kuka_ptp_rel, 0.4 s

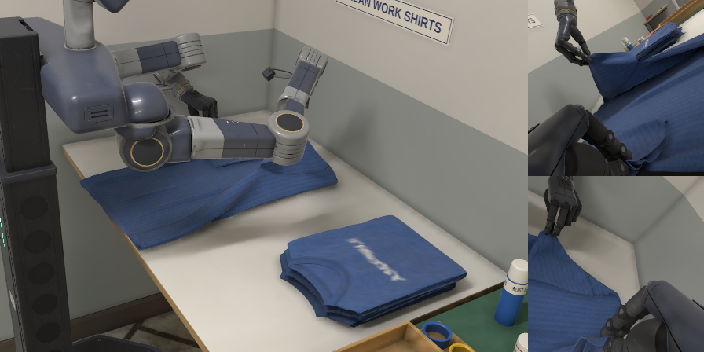R joints 15 90 -73 57 96 -71 -27, 606 4 992, 0 -1 -100, 40 92 -1, 0, tips 14 39 125, 25 48 125, 7 50 126, -10 43 56, -22 42 51. L joints 0 94 120 77 -65 -112 -144, 495 271 871, 16 -38 -91, -34 84 -41, 0, tips 15 -39 125, 25 -48 125, 6 -49 126, -10 -43 56, -22 -42 51. Torso joints 511. Base. Camera -368 -1301 1692, 50 72 -47, 84 -54 7

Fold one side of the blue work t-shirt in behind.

R: PTP_REL {A1 -2.59, A2 0.46, A3 -0.54, A4 -1.57, A5 -0.97, A6 -0.25, A7 1.17}
L: PTP_REL {A1 -0.03, A2 0.11, A3 -0.05, A4 0.07, A5 -0.05, A6 -0.06, A7 0.04}
SET_torso({t1 -0.8})
